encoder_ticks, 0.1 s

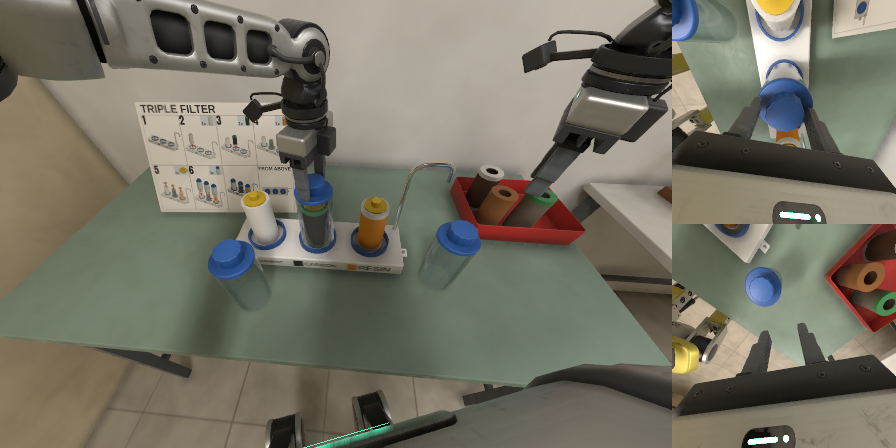R joints 136 84 -112 120 -73 108 0, 316 -363 292, 0 0 -100, 61 -79 0, 38. L joints 113 -1 -115 69 -59 77 118, 475 -45 216, 0 0 -100, 83 -56 0, 60. Torso joints 419. Base. Head -12 48. Camera 117 -17 490, 66 -14 -74, -21 -98 0
3599,3000,775,3414,1215,3280,2052,38,3334,2032,744,2837,1379,2920,3392,60,419,0,0,2048,1911,2593

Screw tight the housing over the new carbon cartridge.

3599,3000,775,3414,1215,3280,2052,38,3351,2024,718,2838,1407,2904,3605,60,419,0,0,2048,1911,2593
